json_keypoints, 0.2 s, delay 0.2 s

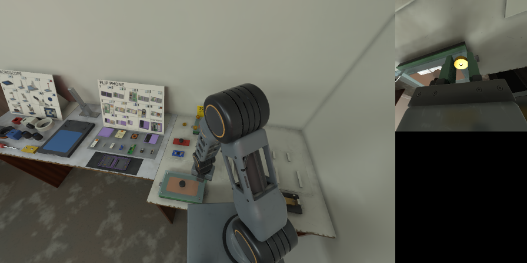R 321 128 862, -1 0 -100, -36 -93 0, 26. Base. Camera 17 164 1583, 64 -2 -77, -4 -100 0
{"arm": {"points": [322.0, 128.1, 981.6, 329.6, 149.4, 861.5, 312.9, 106.3, 861.7]}, "base": [0.0, 0.0, 0.000]}

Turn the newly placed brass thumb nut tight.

{"arm": {"points": [322.1, 127.8, 981.5, 340.8, 132.6, 861.4, 301.7, 123.2, 861.6]}}
